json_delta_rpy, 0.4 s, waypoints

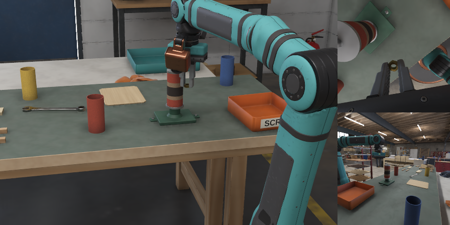R 443 171 1051, 0 -1 -100, -34 -94 1, 16. Camera -1025 277 1537, 93 -3 -37, -3 -100 1

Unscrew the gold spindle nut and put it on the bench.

{"arm": {"position": {"x": -26.7, "y": -14.0, "z": -97.2}, "rotation": {"roll": 0.0, "pitch": 0.1, "yaw": 0.0}, "grip": 0.00}}
